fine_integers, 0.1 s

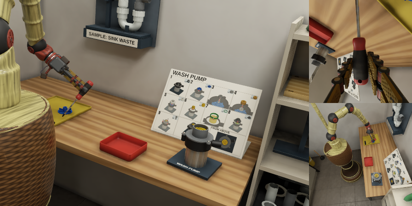R 598 62 149, 18 -78 -60, 81 47 -36, 32. Base. Camera -635 -738 666, 88 32 -36, 38 -92 11
59799,6166,14944,10141,21727,-9472,3179,0,0,0

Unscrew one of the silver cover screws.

58317,-368,16778,11907,17459,-11614,2136,-7,1,2
